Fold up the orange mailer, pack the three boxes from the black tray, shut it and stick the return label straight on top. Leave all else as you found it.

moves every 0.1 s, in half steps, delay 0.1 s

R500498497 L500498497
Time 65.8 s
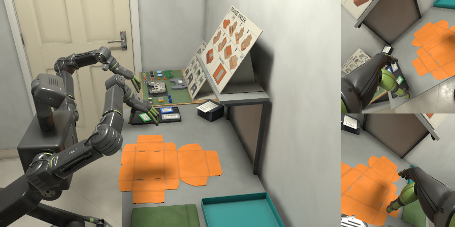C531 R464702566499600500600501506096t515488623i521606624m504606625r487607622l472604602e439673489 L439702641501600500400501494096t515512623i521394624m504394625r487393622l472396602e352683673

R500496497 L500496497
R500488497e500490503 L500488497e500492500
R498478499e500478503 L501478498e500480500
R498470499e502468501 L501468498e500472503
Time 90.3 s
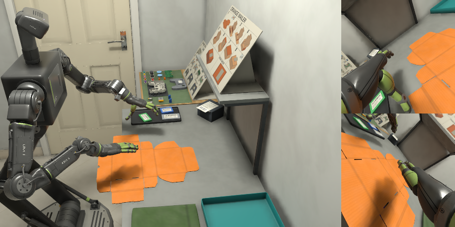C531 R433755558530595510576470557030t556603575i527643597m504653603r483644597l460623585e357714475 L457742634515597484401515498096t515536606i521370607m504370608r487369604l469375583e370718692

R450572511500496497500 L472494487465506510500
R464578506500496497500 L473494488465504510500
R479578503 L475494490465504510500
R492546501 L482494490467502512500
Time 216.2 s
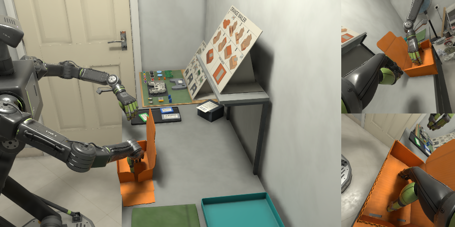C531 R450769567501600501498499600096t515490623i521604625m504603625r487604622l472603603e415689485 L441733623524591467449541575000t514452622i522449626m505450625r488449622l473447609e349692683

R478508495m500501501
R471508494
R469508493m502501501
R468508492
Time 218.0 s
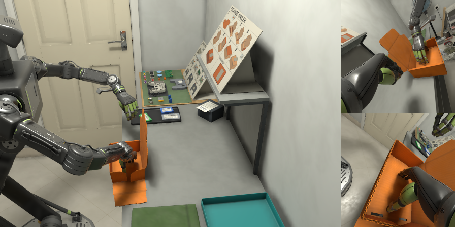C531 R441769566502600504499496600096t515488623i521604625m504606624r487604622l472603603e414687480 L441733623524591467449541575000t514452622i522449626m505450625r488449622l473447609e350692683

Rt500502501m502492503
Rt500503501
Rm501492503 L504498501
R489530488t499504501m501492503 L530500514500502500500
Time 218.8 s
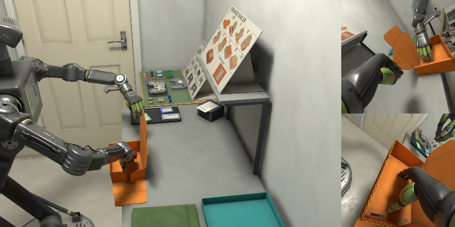C531 R441769567502600504499496600096t515487623i521604625m505605625r487604622l472603603e413688480 L451734626522591465451541577000t514452622i522449626m505450625r488449622l473447609e359695678

Rt499506502 L542518449500502500500
Rt499507502m500492504 L501510462501502498500
L461500481501504498500
Rt499507502 L444496490500506500500
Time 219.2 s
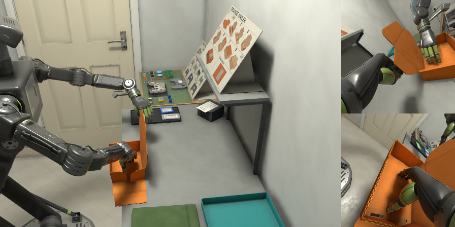C531 R441769567502600505498495600096t515487623i521604625m505605625r487604622l472603603e413688480 L459737617521591465453541578000t514452622i522449626m505450625r488449622l473447609e368698671

L446496487497508497500
Rt499507502m500492503 L450500479494508498500
R489534488m500492503 L456502469494506498500e471502513
Rt499508502 L466500459496496499500
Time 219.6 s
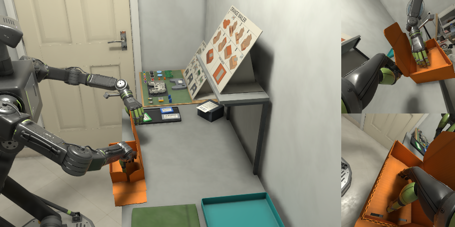C531 R441769567502600505498495600096t515488623i521604625m505605626r487604622l472603603e413688480 L448737614521590462458543580000t514452622i522449625m505450625r488449622l473447609e359698676

L477498453499484502500
L488498451500476500500
L499496457498470499500
Rt500508502 L505494465496470499500
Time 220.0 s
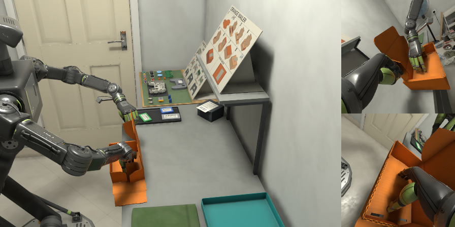C531 R441769567502600505498495600096t515489623i521604625m504605626r487604622l472603603e413688480 L443737605525590464451544575000t514452622i522450625m505450625r488449622l473447609e356697678

Rm500492502 L508494465495474496500
Rt500509502 L511494465495474493500t505477487i497517492e496532483
L514494467495474493500e481568464
L519496474494470492500t505476487e472586449
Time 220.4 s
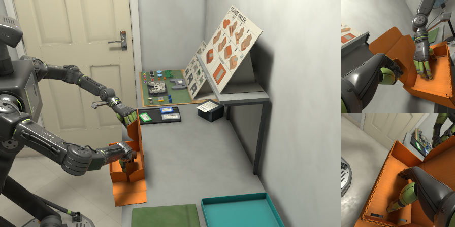C531 R441769567502600505498495600096t514488623i521604625m504604625r487604622l472603603e413688480 L444736600535587467437548560000t514452622i522450625m504450625r488449622l473447609e355698678

L524498481493468489500t505475486
Rt500507501 L528500484493468486500
Rt500506501 L533500485493470484500
Rt500505500m501491503 L510502485491478485500
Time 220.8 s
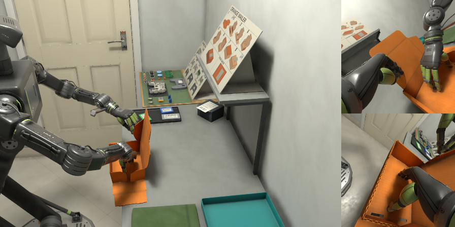C531 R441769567502600504498496600096t514489623i521604625m503605625r487604622l472603603e413688480 L449735595549583471429557542000t514452622i523450625m505450624r488449622l473447609e348716665

Rt501505501 L467502486495494491500
L437498495498504496500
L429492511503510503500
Rt500501501i500498501m500496501 L437486526506516508500
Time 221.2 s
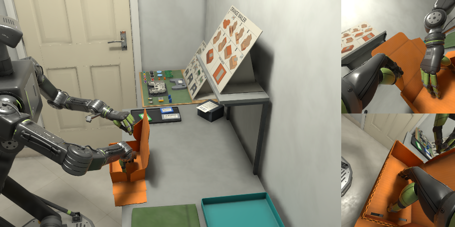C531 R441769567502600504498496600096t515489622i521604625m504605625r487604622l472603603e414688480 L443735593557577472431563534000t514451622i523450625m505450625r488449622l473447609e338724658

Rt501506502i500496502 L451484537509520515500
Rt501511502i500493502 L464482543512524517500
R492532488t501510502i500495501 L474484544512526517500
Rt501511504i500498501 L480486543512526517500
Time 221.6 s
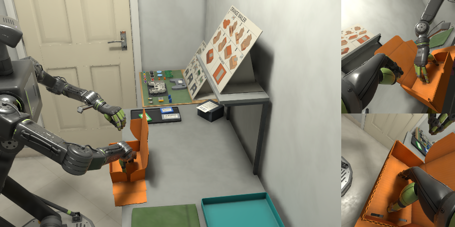C531 R441769567502600504498497600096t514489623i521600626m503605624r487604622l472603603e414688480 L431732600545584470432555549000t514451622i523450625m505450625r488449622l473447609e336708677

Rt501508503i500501500m500497502 L483486546513524519500
Rt501506502i500502499 L488486537510518513500
R490532490492498504500t501504501i500502499m500498501 L496492517
Rt501503501
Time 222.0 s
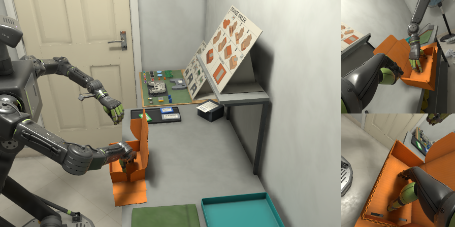C531 R441769567502600503498497600096t515490624i521600626m504606624r487604622l472603603e414688480 L426729609530591471436542564000t514451622i523450625m505450625r488449622l473447609e341686688

Rt501502500i500503499 L502500501502500501500
R492532488
Rt501502501i500504499
hold
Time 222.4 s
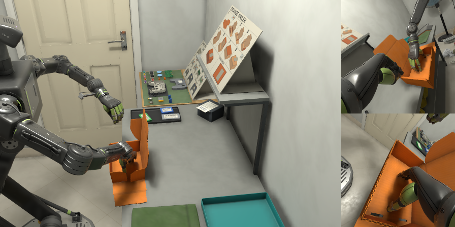C531 R441769567502600503498497600096t515489623i521600626m503605623r487604622l472603603e414688480 L426729609529591471436541565000t514451622i523450625m505450625r488449622l473447609e341685688

Rt500502501
Rm501499502
R490532490 L504502498
Rt500503501i500501500m500498502
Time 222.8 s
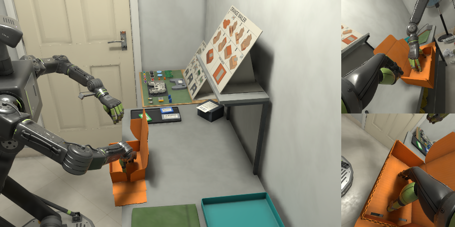C531 R441769567502600503498497600096t515490624i521602625m504606623r487604622l472603603e414688480 L426729609529591471436541565000t514451622i523450625m505450625r488449622l473447609e341685688

Rt500508502i500498501m500496502 L504500498
Rt500513503i500495501m500495502
Rt501512503i500496501
R490530490
